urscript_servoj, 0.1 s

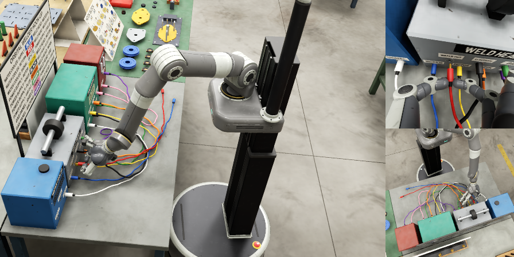R joints -33 62 -13 104 56 -24 78, 695 131 82, 61 -19 -77, -13 -98 14, 7, tips 0 -15 158, 30 126 156, 0 16 160, -30 124 158. Torso joints 921. Base. Camera 465 1417 1490, -13 -73 -67, -99 8 9
servoj([-0.5736, 1.0757, -0.2334, 1.8143, 0.9754, -0.4204, 1.3632])
rq_move(243)
set_thumb([0.000, -0.015, 0.158])
set_index([0.030, 0.126, 0.156])
set_middle([0.000, 0.016, 0.160])
set_ring([-0.030, 0.124, 0.158])
set_torso([0.921])
set_base([0.000, 0.000, 0.0000])

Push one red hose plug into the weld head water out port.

servoj([-0.6000, 1.0830, -0.2598, 1.8022, 1.0156, -0.3934, 1.3394])
rq_move(255)
set_thumb([0.000, 0.001, 0.147])
set_middle([0.000, -0.009, 0.143])
set_ring([-0.030, 0.126, 0.156])
set_base([0.000, 0.000, 0.0002])
